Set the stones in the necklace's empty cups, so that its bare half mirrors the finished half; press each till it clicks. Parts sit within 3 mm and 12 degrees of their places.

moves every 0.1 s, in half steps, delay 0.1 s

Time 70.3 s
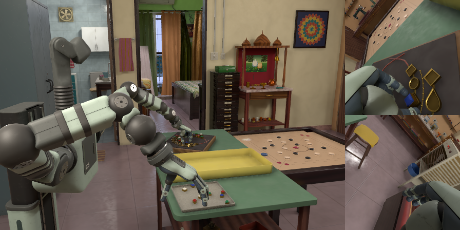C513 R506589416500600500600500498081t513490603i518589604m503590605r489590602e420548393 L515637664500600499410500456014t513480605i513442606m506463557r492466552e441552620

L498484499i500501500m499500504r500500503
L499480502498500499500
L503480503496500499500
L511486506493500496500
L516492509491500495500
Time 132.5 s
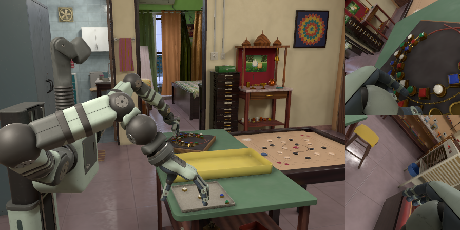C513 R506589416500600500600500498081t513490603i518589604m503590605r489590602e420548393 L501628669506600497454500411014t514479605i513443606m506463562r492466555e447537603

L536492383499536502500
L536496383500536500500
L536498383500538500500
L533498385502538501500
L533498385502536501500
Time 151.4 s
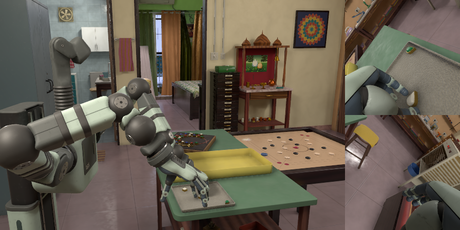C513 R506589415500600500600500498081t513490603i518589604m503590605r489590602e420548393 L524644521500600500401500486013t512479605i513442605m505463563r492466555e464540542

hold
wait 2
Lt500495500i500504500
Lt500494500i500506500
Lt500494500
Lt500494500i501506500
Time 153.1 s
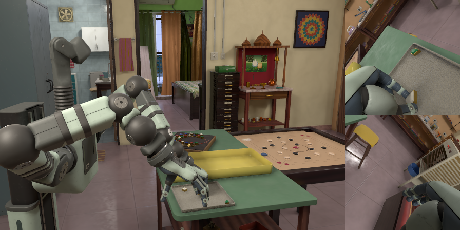C513 R506589415500600500600500498081t513490603i518589604m503590605r489590602e420548393 L524640522500600500401500483004t513472605i513449605m505463558r492466551e462537543

L489440580500486500500
L486458603500486500500m500500498r500500498
L483476616500486500500
L484488621500486500500m500499498r500499498
L484496621500486500500
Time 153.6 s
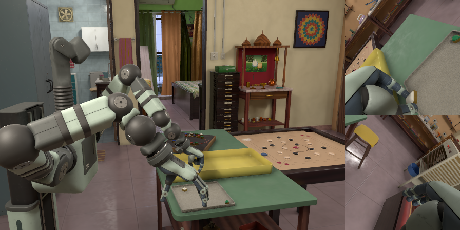C513 R506589415500600500600500498081t513490603i518589604m503590605r489590602e420548393 L521627547500600500405500470004t513472605i513449605m505463554r492466549e453526561

L482500620500486500500
L481500622500486500500
L483500623500486500500r500499499
L483498623500486500500
L483498623503486499500
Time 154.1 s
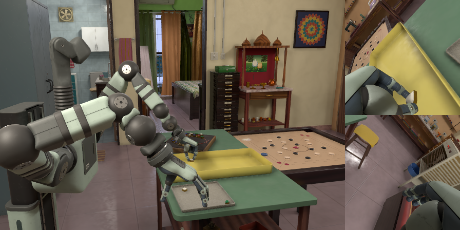C513 R506589415500600500600500498081t513490603i518589604m503590605r489590602e420548393 L517627576500600500409500459005t513472605i513449605m505462553r492465547e449525577

L483498623503486499500
L482500620500486500500
L482500620500486500500e472518567
L484498621500486500500
L481498622500486500500
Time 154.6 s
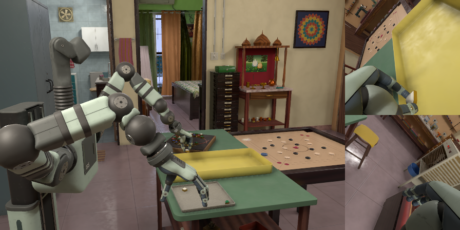C513 R506589415500600500600500498081t513490603i518589604m503590605r489590602e420548393 L512627612500600500416500446005t513472605i513449605m505462553r492464547e440529598

L482498620503486499500
L482500620503486499500
L482500620500486500500
L483502610500486500500
L485506596502486501500
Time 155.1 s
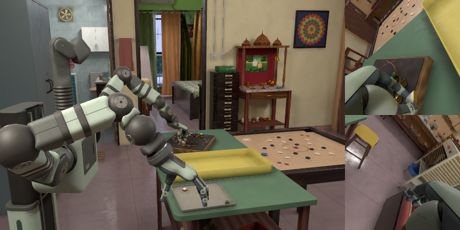C513 R506589415500600500600500498081t513490603i518589604m503590605r489590602e420548393 L508627644500600500423500436005t513472605i513449605m505462553r492464547e436535609

L488508576502486501500
L490510558501488498500
L492510537501492498500
L496508518
L499506504500498500500
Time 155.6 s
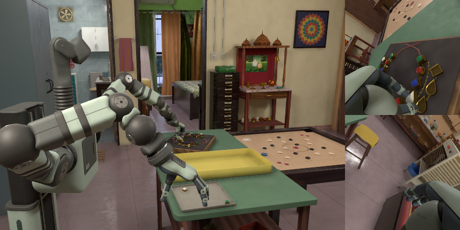C513 R506589416500600500600500498081t513490603i518589604m503590605r489590602e420548393 L506630661500600500430500428005t513472605i513449605m505462553r492464547e437541614

L498502499
hold
hold
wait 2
L499498496
hold
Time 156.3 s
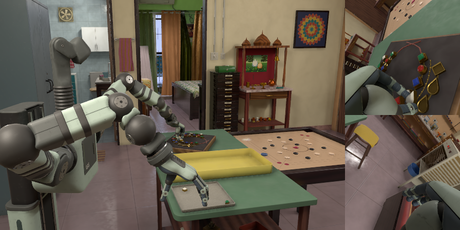C513 R506589416500600500600500498081t513490603i518589604m503590605r489590602e420548393 L506630661500600500431500428005t513472605i513449605m505462553r492464547e438541614

hold
hold
L496504499500502500500
L494510500501504498500
L494516500499504497500
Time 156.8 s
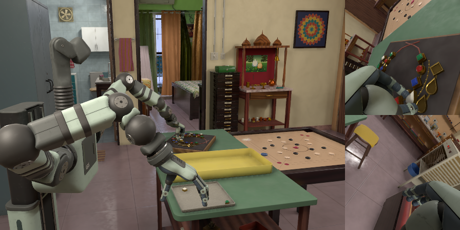C513 R506589415500600500600500498081t513490603i518589604m503590605r489590602e420548393 L505632660500600500430500429005t513472605i513449605m505462553r492464547e437541614

L496516499
L496514501500502500500
L496510499
L498506499
L498504499
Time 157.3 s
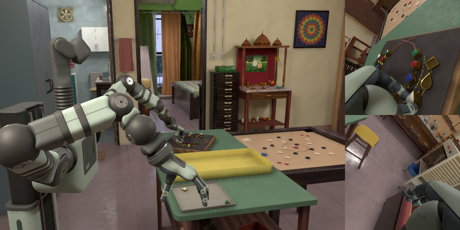C513 R506589416500600500600500498081t513490603i518589604m503590605r489590602e420548393 L505635660501600500428500430005t513472605i513449605m505462553r492464547e438543616

L498504499
hold
L498502499
L498502499
hold
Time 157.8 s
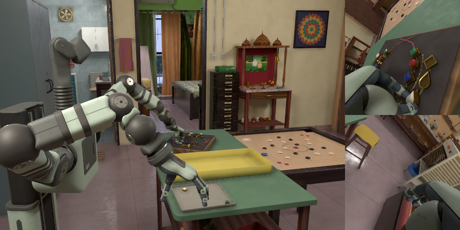C513 R506589415500600500600500498081t513490603i518589604m503590605r489590602e420548393 L505636661501600500428501430005t513472605i513449606m505462553r492464547e438544616

hold
Lt500495499i501505499
Lt500501500i500501500
L498498499i500499500
Lt500501500
Lt500501500i500499500
Li500499500
Lt500505500i499495500
Li500495500m500499503r500501504
Li500497500m500501506r500501505
Lt500501500m500502507r500500506
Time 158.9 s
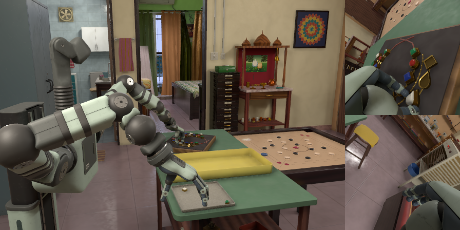C513 R506589416500600500600500498081t513490603i518589604m503590605r489590602e420548393 L505636661501600500428500430014t512478605i513443606m506462554r492465548e438544616

Lm500501504r500501505
Lr500501504
L498494499m500500502
L498488499m500501503
L498482499
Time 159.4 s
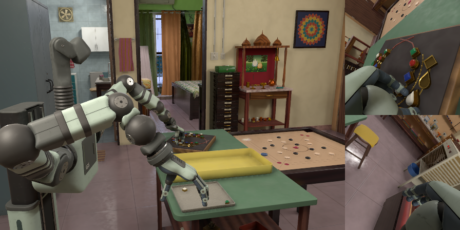C513 R506589416500600500600500498081t513490603i518589604m503590605r489590602e420548393 L505636661501600500428500430013t512479605i513443606m506463560r492466555e438543616

L501480503498500499500m500500502
L506484506495500496500
L513490513494500494500
L516496516494500494500
L513500513
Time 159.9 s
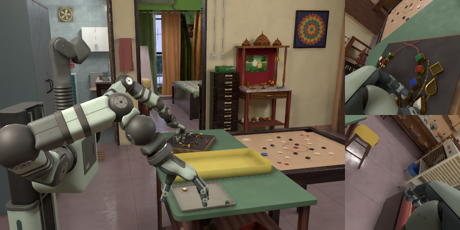C513 R506589415500600500600500498081t513490603i518589604m503590605r489590602e420548393 L507632662504600496428500430013t512479605i513443606m506464563r492466555e437544617

L506504506
L502506501
L500508500
L498510499
L496516499
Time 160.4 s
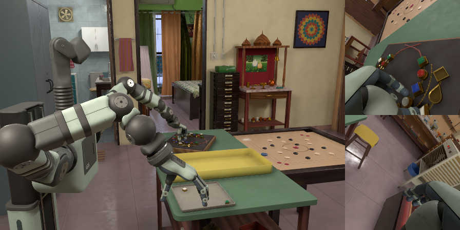C513 R506589415500600500600500498081t513490603i518589604m503590605r489590602e420548393 L509633664505600495428500430013t512479605i513443606m506464563r492466555e438546618

L496522499
L496524501t501500500
L496524501
hold
hold
L498496493500504500500t502501500
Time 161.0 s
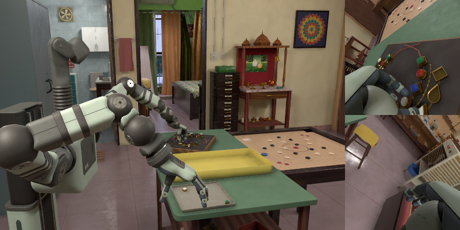C513 R506589415500600500600500498081t513490603i518589604m503590605r489590602e421548393 L509634663505600495428500430012t512478604i513443606m506464563r492466555e439547618

L502474482500508500500
L511462459501516498500
L513464433503524499500t499500500e486470485
L518474405502534501500t499500500
L526484387502540501500
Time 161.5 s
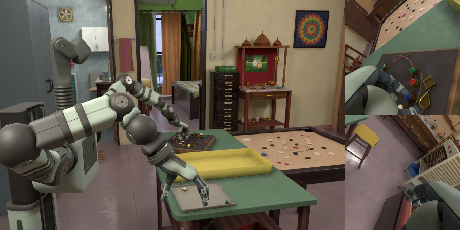C513 R506589416500600500600500498081t513490603i518589604m503590605r489590602e421548393 L512629655504600495421500439013t513479604i513443606m506464563r492466555e436541615

L531492378502540501500
L531496378502540501500
L530498377500542500500
L528498376500542500500
L530498377502540501500
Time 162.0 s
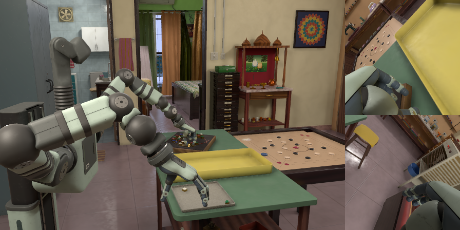C513 R506589415500600500600500498081t513490603i518589604m503590605r489590602e420548393 L520627620501600495403500476013t513479604i513443606m506464563r492466555e440535606

L530498377502540501500
L530500377500540500500
L530498377501540498500
L529498379501542498500
L529498379502542501500e542510461
